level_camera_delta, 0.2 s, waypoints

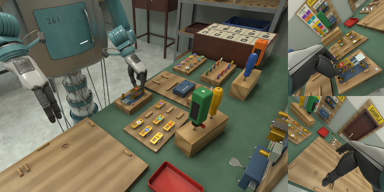R -275 312 372, 0 100 0, 67 0 -75, 96, tips 15 -12 123, 21 106 124, 4 106 125. L -40 440 636, -1 100 -7, -79 4 61, 7, tips 15 -31 124, 15 -62 125, 7 -44 63. Base. Camera 1317, -2 61 79, 100 3 0

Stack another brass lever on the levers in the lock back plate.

R500500500 L500503500500500500493t501485495i502515495m500500500 B500500500
